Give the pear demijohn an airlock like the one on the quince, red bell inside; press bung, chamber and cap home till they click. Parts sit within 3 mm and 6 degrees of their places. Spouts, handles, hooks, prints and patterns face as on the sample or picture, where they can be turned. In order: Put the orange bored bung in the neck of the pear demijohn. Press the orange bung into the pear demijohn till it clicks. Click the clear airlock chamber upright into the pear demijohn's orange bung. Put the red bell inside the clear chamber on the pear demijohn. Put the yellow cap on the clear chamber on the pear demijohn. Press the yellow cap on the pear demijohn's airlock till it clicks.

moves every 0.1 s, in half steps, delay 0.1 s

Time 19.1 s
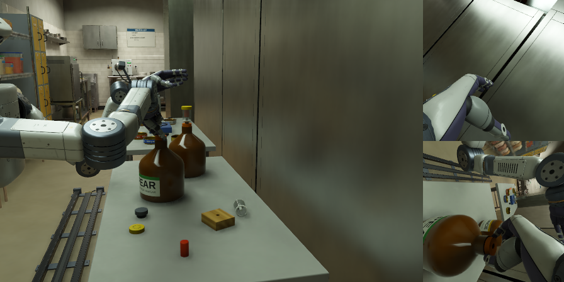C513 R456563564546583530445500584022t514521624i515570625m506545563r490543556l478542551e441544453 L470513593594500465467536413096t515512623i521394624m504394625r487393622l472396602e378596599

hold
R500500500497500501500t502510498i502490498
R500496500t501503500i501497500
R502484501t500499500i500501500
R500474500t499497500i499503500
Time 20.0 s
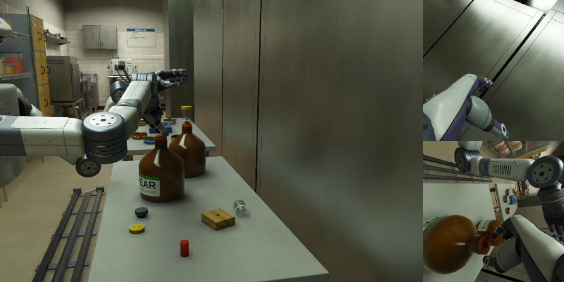C513 R456557564546584529445501584029t514516624i514574626m506545563r490543556l478542551e441541455 L470513593594500465467536413096t515512623i521394624m504394625r487393622l472396602e378596599

Rt501502500m500498507r500497505l501498505
Ri501500500m500500506r500499506l500500504
Rt501506500i501493500m500500505r500499507l500499505
R500502500t500505500r500500505
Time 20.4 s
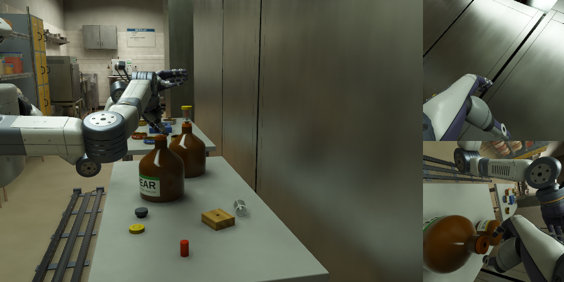C513 R456557564546584529445501584028t515517624i515577626m506543570r490540561l478540556e442540455 L470513593594500465467536413096t515512623i521394624m504394625r487393622l472396602e378596599

R503504499t500505500i500493500
Rt500504500i500493500
R503504497t500504500i500494500
Rt500504500i500493500
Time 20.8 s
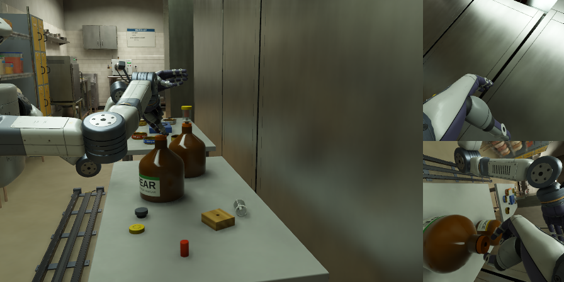C513 R456557564546584529445501584018t515523624i515568626m506543574r490540566l478539559e441541455 L470513593594500465467536413096t515512623i521394624m504394625r487393622l472396602e378596599

Rt500504500i500493500
R500502500t500505500i501493500
Rt500505500i501493500
R501502498t500505500i501493500
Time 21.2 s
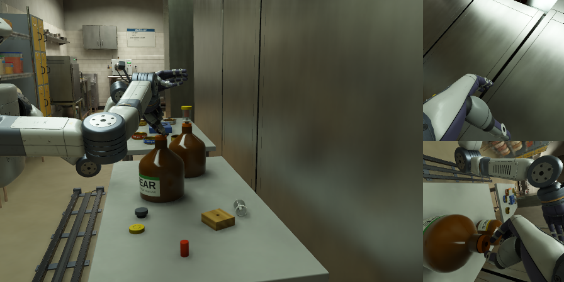C513 R457558564546584529445501584009t515527624i516560626m506543574r490540566l478539559e441541454 L470513593594500465467536413096t515512623i521394624m504394625r487393622l472396602e378596599

Rt500505500i501493499
R503502499t500505500
Rt500505500i500497499
Rt500505500
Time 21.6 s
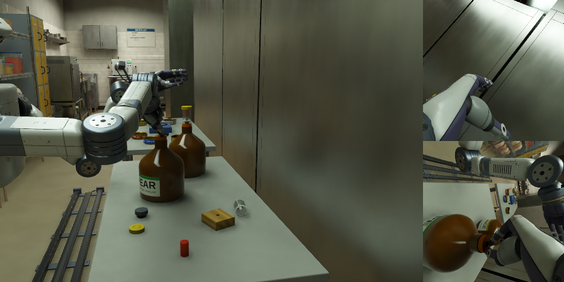C513 R457558564546584529445501584000t515534625i517551625m506543574r490540566l478539559e442541454 L470513593594500465467536413096t515512623i521394624m504394625r487393622l472396602e378596599

R500502500t500505500
R500506500t500505500
R500510500t500506500
R500514500t501505498i501495499r500500499
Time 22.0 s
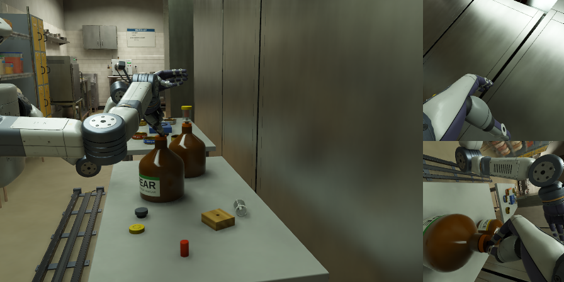C513 R457559564546584530445501584000t515538625i517551625m506543574r490540566l478539559e441542454 L470513593594500465467536413096t515512623i521394624m504394625r487393622l472396602e378596599

R502518501t502510497i502490497m500500497r500500497l501501498
R502522501t503512495i502487495
R501524503m500500497r500500497l501501497
R501526503t506511497m500500497r500500497
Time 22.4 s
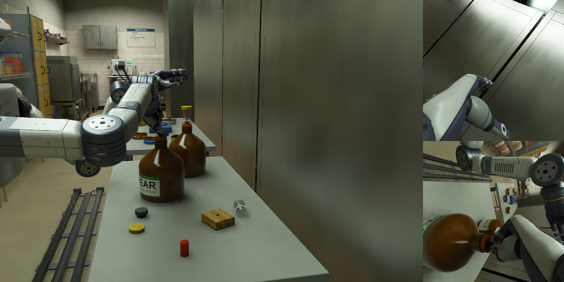C513 R457560563547583530445501584000t510541624i517549625m506543572r490540564l479540558e441543453 L470513593594500465467536413096t515512623i521394624m504394625r487393622l472396602e378596599

R501530503t506508499i501494498m500500497r500500497l500500498
R504534502t506508498i501494498m500500497l500500498
R503538503r500501498
R503542503t507508498i501493497
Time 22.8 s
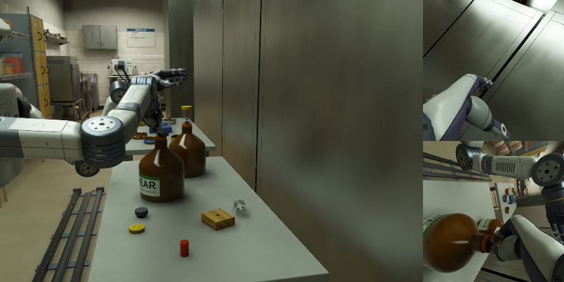C513 R457560563548582531445500584000t509542624i517548625m506544568r490540561l479540555e441543453 L470513592594500465467536413096t515512623i521394624m504394625r487393622l472396602e378596599

R505548504t507509498
R506552502
R505504504500500500500
R506504502497500503500
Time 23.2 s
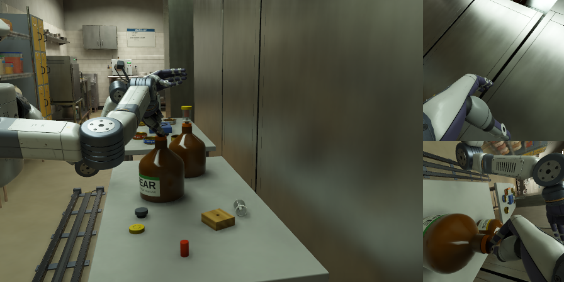C513 R457560563548582532445500584000t508542624i517547624m506543567r490541560l479540554e441544453 L469513592594500465467537413096t515512623i521394624m504394625r487393622l472396602e378596599

Rr500501500
Rt507510497i501495498
Rt507511497i502491497m500501499r500501499l500501499
Rt506508498i501493497 L502502501
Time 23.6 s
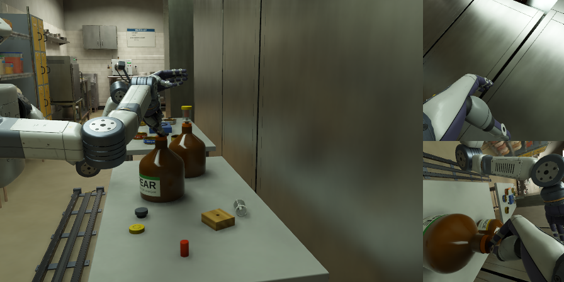C513 R457560564547582531445500584000t509542624i517548624m506543567r490541560l479540554e441544453 L470513593594500465467536413096t515512623i521394624m504394625r487393622l472396602e378596599

hold
R500502500497500503500t506503499i500498499m500500501r500500501l500500501 L501502503
R503492499t506487502i498515503m500499504r500499503l501499502 L500502506
R510480496500504506500t505470501i498530502m500500506r500499505l500499503 L499502513
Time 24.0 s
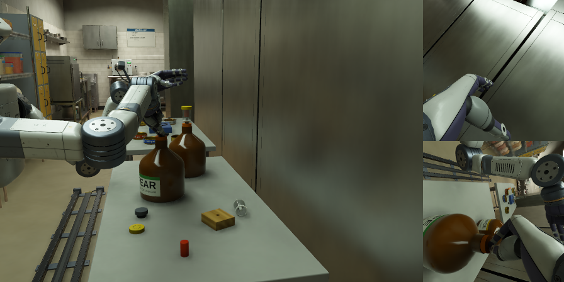C513 R457560564547583530445500584000t509542624i517548624m506544567r490542559l478541554e441543453 L470513593594500465467536413096t515512623i521394624m504394625r487393622l472396602e378596599

R519470491504512510500t505471501i498534501m500500506 L494500519
R537480478509526521500t502477499i499531498m500499503r499501503l500500502 L495500524
R557504467516538530500t501489499i500513498m500500502r500500502l500500502 L493500527
R571526458518544535500i500504499m500500501 L494500530
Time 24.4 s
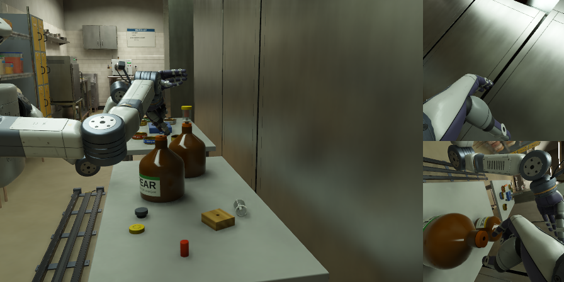C513 R461556561543586528453494588035t515513625i515582626m506544573r490541564l478540557e442542452 L469513596594500465467536413096t515512623i521394624m504394625r487393622l472396602e377596601

R575536455519546538500 L495500528
R574538457519548538500r500499501l501500501e493532454 L492500529
R569540459520546536500e491532458 L492500531
R569542457518546535500 L492502529
